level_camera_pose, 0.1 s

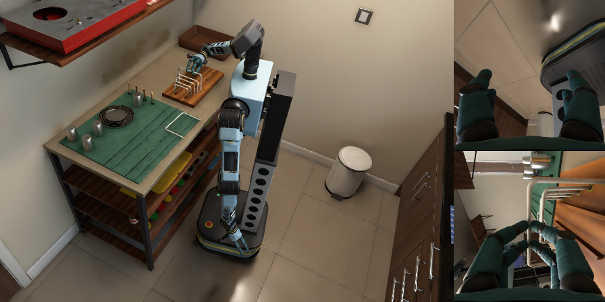R -110 1145 1760, -43 15 -89, 8 99 13, 0, tips 19 -8 131, 19 9 131, -19 8 131, -19 -8 130. L 215 1647 914, 32 95 -2, -53 19 82, 112, tips 19 66 131, 19 -66 131, -19 -66 131, -19 66 131. Base. Camera 2128, 7 72 69, 100 -10 0
R473786690457515411508599513000t500500500i500500500m500500500r500500500 L554912479532595498447519582112t500500500i500500500m500500500r500500500 B500500500

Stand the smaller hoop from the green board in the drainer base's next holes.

R472786690457516411508599514000t500511495i500482490m500483491r500516492
